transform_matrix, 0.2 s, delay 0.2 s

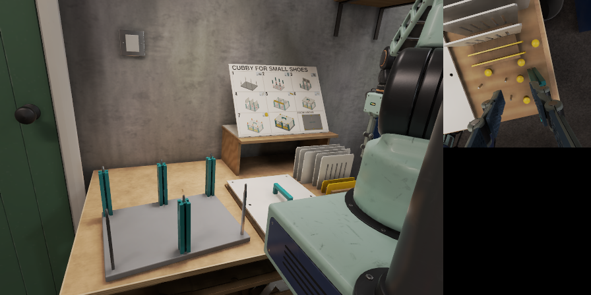R 418 -393 186, 0 1 -100, 0 -100 -1, 44. Base. Camera -166 328 453, 89 -32 -33, -32 -95 4
matrix: 1.000 -0.003 -0.001 0.418 -0.003 -1.000 0.007 -0.393 -0.001 -0.007 -1.000 0.186; gripper: 0.044
base: 0.000 0.000 0.000

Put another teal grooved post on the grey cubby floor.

matrix: 1.000 -0.012 0.004 0.407 -0.012 -1.000 0.000 -0.432 0.004 0.000 -1.000 0.179
